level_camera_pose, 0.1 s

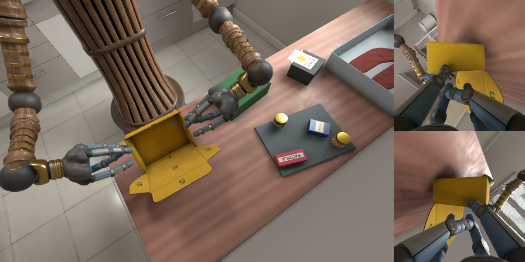R -315 662 251, 77 52 37, 47 -86 22, 0, tips 0 27 160, 29 5 189, -1 36 190, -32 4 189. L -54 662 372, -78 51 -36, 46 86 22, 0, tips 0 -28 159, 38 -6 191, -1 -37 190, -32 -4 190. Base. Camera 1575, -7 89 46, 100 8 0
R421666313577552537547414522000t500500500i500500500m500500500r500500500 L486666343422551464546586522000t500500500i500500500m500500500r500500500 B500500500

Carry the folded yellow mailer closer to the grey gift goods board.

R423666313578551536547414522000t500502499i511509502m500498500r499500500 L485666342423551463546586523000t500499499i496494498m500503499r499501500 B505504498
